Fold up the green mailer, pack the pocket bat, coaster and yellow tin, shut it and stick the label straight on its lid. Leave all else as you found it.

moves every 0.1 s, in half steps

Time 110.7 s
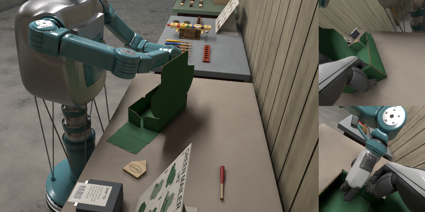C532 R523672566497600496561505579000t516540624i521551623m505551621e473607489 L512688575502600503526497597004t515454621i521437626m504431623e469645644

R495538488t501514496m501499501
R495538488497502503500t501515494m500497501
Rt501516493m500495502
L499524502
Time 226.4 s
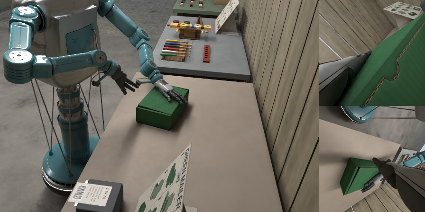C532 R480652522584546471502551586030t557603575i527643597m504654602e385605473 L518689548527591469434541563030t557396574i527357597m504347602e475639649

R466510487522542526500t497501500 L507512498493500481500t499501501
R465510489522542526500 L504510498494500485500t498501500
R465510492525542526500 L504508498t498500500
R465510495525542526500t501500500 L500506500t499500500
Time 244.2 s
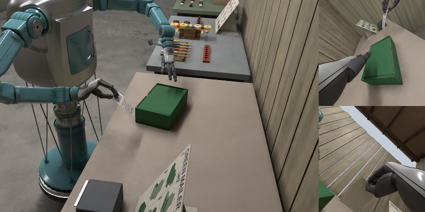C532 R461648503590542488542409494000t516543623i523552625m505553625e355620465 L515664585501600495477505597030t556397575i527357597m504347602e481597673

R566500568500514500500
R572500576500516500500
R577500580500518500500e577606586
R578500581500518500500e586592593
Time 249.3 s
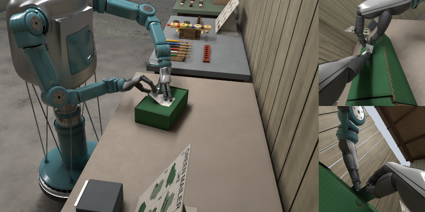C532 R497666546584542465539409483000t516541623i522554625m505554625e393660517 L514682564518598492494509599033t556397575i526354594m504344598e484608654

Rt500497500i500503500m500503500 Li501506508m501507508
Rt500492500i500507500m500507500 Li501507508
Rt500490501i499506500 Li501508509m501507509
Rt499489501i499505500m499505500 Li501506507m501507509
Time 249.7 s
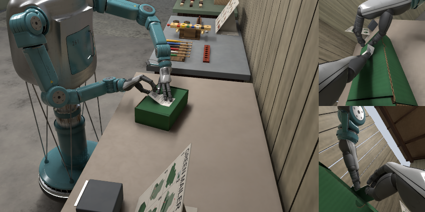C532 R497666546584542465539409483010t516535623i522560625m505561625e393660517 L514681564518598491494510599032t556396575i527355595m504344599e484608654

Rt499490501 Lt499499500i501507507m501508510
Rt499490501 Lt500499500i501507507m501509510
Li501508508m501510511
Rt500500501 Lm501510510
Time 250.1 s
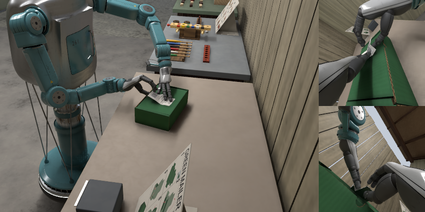C532 R497666546584543466539410483021t514526624i521562625m504562625e393660517 L514681564518598491494510599031t556396574i527356596m504345601e484608654

Rt501504500 Lt496498500i501507508
Rt501505500 Lt494498500
Rt500504500 Lt496498500
Rt500502500 Lt501500500
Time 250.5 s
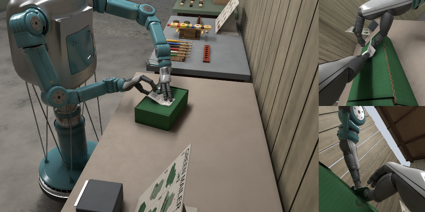C532 R497666546584542465539409483016t515531624i521562625m504562625e393660517 L514681564518598491494510599029t552395574i527356597m504346601e484608654

R503500500 Lt504502500m501509509
R504500501 Lt503501500
Lt498499500m501509510
L499520510t496499500i500506506
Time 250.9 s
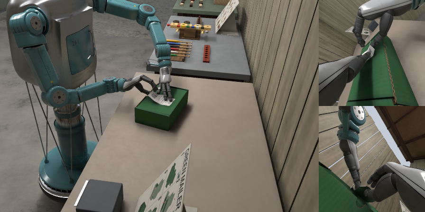C532 R497666546584542465539409483016t515531624i521562625m504562625e393660517 L514681564518598491494510599029t554395574i527357597m505346601e484607654

Lt498500500m500510510
Lt502501500m500509509
R497502500 Lt504501500
R481498505500490506500 Lm501510510
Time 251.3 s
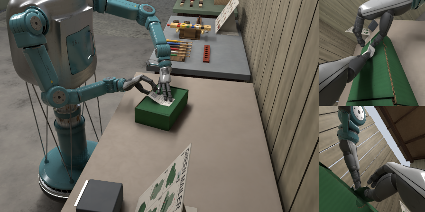C532 R497666546584543466540410484016t515531624i521562625m504562625e393660517 L514681564518598491494511599029t554395574i527357597m504346601e484608654

R463492503502480510500e466498448
R456478481505472519500e454486415 Lt502501500
R459468455506466531500e452468389
R463460435506464536500e459446372
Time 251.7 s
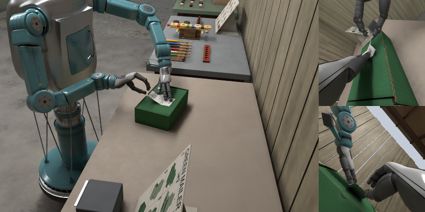C532 R488661541580558485557418491016t515531624i521562625m504562625e385657501 L514681564518598491494511599029t554396574i527357597m504346601e484608654

R465458426505464538500e472420362 Lt502501500m500511510
R467462418503470539500e479396363
R469468409501474540500e480376371 L499516510
R470478402501480540500e475364390 L499498510m501511511
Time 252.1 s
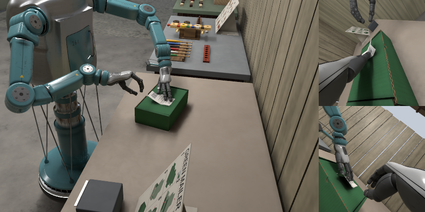C532 R480654524563578502578437505016t515531624i521562625m504562625e379636473 L514681564518598491494510599029t555396574i527357598m504347602e484607654

R471482400499484538500 L499480510t501500500m501512512
R477486413499488533500 L502472507
R480490431499492526500 L502472504i501500500
R488494456500494518500 L502482501t499500500i500496495m500503502
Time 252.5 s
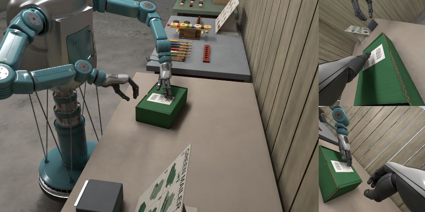C532 R474652508545589505589455512016t515531624i521562625m504562625e373613460 L514675565517598495494506600021t556396574i527362602m505358613e485604655

R492496475 L500492500i500495494m500493494
Lm499491492
R500502497500500503500 Lm499490490
hold
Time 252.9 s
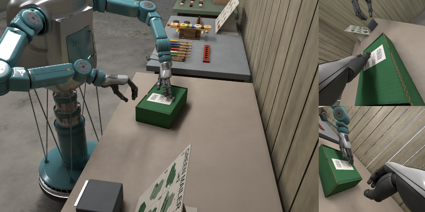C532 R474652506542591506590458513016t515531624i521562625m504562625e372609459 L514675565517598496494505600028t555396574i527357597m504349604e485603654

hold
hold
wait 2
R497502500
hold
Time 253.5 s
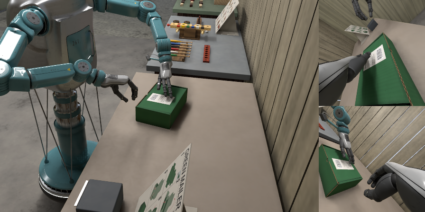C532 R473652506542591506590458513016t515531624i521562625m504562625e372609459 L514675565517598496494505600029t555396574i527357597m504347602e485603654

hold
hold
R495500478500502500500 L483504511
R489500454500504500500 L465506523500498500500
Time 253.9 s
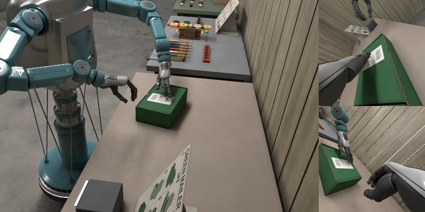C532 R473652503542591505590458512016t515531624i521562625m504562625e371608458 L512675566517598496493505600029t555396574i527357597m504347602e485603655

R483500436500506500500 L456508528i500499500
R481500429500508500500 L460514526
R484500432500508500500 L473530519500500500500
R487500444 L490540512e496516505
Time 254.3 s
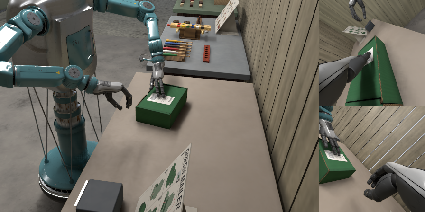C532 R469652489542591504590458507016t515531624i521562625m504562625e363601457 L505680571518598496493505600030t555396574i527356597m504347602e483605662

R493500468500502500500 L498530506
R497502487500502500500 Lm501501502
L500502500i500502502m501501502
L501490496i500503503
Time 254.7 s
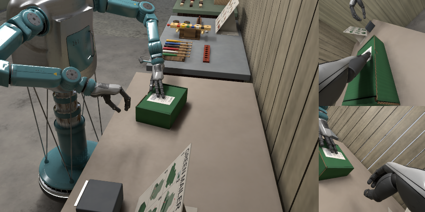C532 R468652486542591503590458506016t515531624i521562625m504562625e361599457 L505681571518598494493507599032t555396574i527355595m504345599e483606663

L501480496i500503503m502503504
L497476497m501503504
L485478503m500501502
L471484510i500499500m499500500
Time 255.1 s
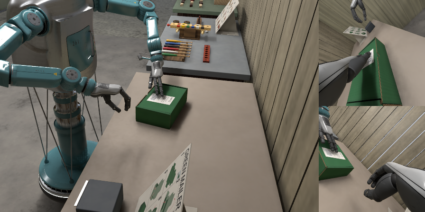C532 R468652486542591503590458506016t515531624i521562625m504562625e361599457 L503676571518598496493505600029t555396574i527357597m505347603e483604663

L463496513
L463510516m500499498
L476528513i500500499m500500499
L491540511i500499498
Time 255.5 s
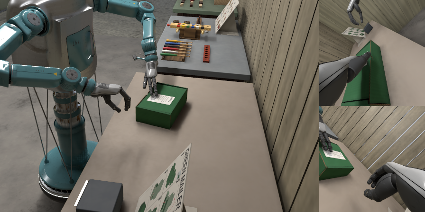C532 R468652486542591503590458506016t515531624i521562625m504562625e361599457 L497680574518598496493505600030t555396574i527357598m504347602e481607667

L499532504
Li500499499
L500502500m501501502
L501488496i501500500
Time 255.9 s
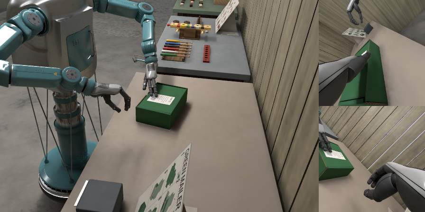C532 R468652486542591503590458506016t515531624i521562625m504562625e361599457 L497681574518598494493507599032t555396574i526355595m504345600e481609668

L501478496i501501501m502502503
L501476496i501499498m501503503
L500484500m500501501
Li500498497
